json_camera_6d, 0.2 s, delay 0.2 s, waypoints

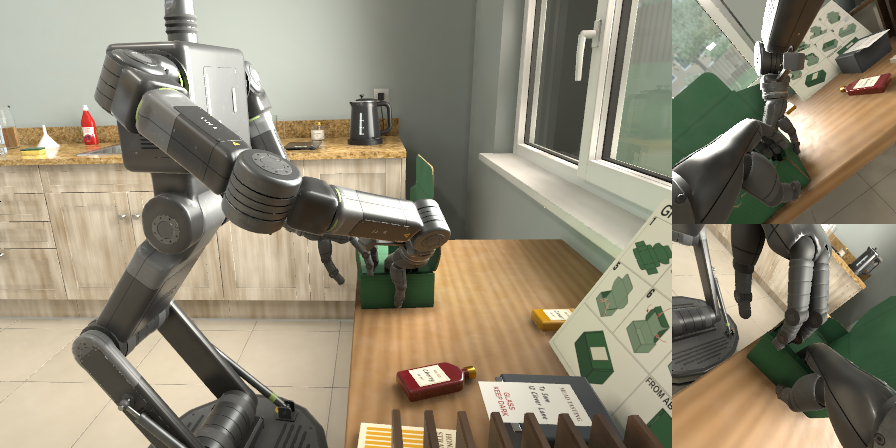R 127 160 960, 3 96 29, -20 -28 94, 5, tips 15 45 123, 21 66 126, 4 63 124, -12 60 121, -28 82 110. L 38 101 952, 40 90 18, -89 34 31, 51, tips 15 -14 124, 21 -80 126, 4 -81 125, -13 -80 122, -27 -82 110. Base. Camera 1216, -3 -96 -29
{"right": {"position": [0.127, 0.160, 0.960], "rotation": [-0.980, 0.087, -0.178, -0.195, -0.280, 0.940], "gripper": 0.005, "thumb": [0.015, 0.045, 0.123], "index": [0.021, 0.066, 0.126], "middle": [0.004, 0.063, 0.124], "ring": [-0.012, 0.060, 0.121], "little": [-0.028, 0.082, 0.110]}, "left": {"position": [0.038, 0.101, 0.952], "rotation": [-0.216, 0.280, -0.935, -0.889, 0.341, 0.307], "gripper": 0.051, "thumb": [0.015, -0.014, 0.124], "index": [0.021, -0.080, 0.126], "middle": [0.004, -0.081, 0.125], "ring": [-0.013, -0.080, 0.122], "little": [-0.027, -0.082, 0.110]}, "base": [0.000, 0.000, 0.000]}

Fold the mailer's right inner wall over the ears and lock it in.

{"right": {"position": [0.127, 0.162, 0.960], "rotation": [-0.980, 0.084, -0.180, -0.196, -0.277, 0.940], "gripper": 0.000, "thumb": [0.013, 0.053, 0.119], "index": [0.021, 0.060, 0.124], "middle": [0.004, 0.060, 0.123], "ring": [-0.012, 0.059, 0.121], "little": [-0.028, 0.082, 0.110]}, "left": {"position": [0.039, 0.121, 0.963], "rotation": [-0.203, 0.289, -0.936, -0.909, 0.299, 0.289], "gripper": 0.050, "thumb": [0.016, -0.013, 0.124], "index": [0.021, -0.079, 0.126], "middle": [0.003, -0.077, 0.127], "ring": [-0.012, -0.080, 0.121], "little": [-0.027, -0.082, 0.110]}, "base": [0.000, 0.001, 0.000]}
